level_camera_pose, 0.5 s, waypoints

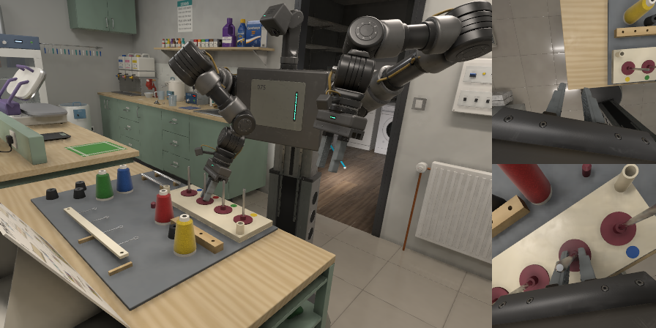R -118 428 977, -38 91 -19, -45 0 89, 17. L 198 211 687, -18 98 -10, -49 0 87, 30. Base. Camera 476, 1 30 95, 100 -4 0
R470607494462591481455500589017 L549553422482598490451500587030 B500500500

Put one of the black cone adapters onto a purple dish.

R470605494462591481455500589030
